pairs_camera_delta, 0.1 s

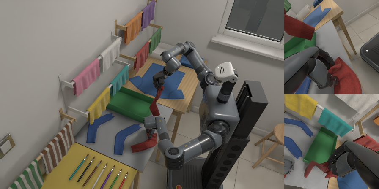R 112 -49 1558, 8 80 60, -78 -33 54, 0, tips 16 44 121, 24 56 125, 6 56 124, -13 51 121. L 60 280 1639, -10 83 55, -18 53 -83, 33, tips 17 -22 123, 26 -72 125, 6 -72 124, -15 -72 121. Base. Camera 1346, 7 -73 -68

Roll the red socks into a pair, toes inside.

R: position x=+0 y=+0 z=+0 thumb thumb_x=+4 thumb_y=+25 thumb_z=-13 index index_x=-2 index_y=-18 index_z=-8 middle middle_x=+0 middle_y=-9 middle_z=-4 ring ring_x=+0 ring_y=+0 ring_z=+0 | L: position x=+1 y=-7 z=-8 rotation rx=+0.4 ry=+0.5 rz=+0.4 grip=+1 thumb thumb_x=+0 thumb_y=+0 thumb_z=+0 index index_x=+0 index_y=+1 index_z=+0 middle middle_x=+0 middle_y=+0 middle_z=+0 ring ring_x=+0 ring_y=+1 ring_z=+0 | base forward=+0 left=+0 turn_left=+0.0
